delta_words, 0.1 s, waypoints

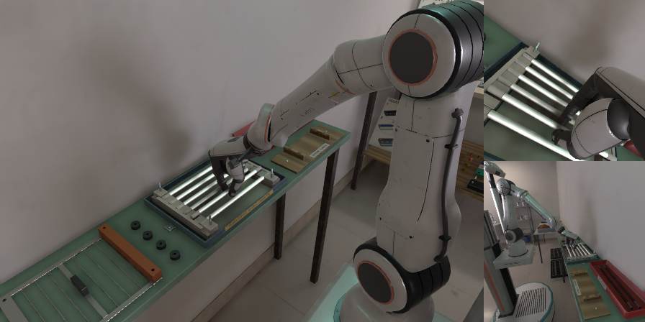R -49 665 797, -1 100 3, -71 -3 70, 0, tips 22 52 176, 23 79 178, 10 64 89, -15 61 79, -31 59 72. Base. Camera 1570, -1 58 81, 100 2 0

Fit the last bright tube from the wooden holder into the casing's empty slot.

R down 1 tipaway 0t502515495i502486495m500500500r500500500l501500500 B500500500
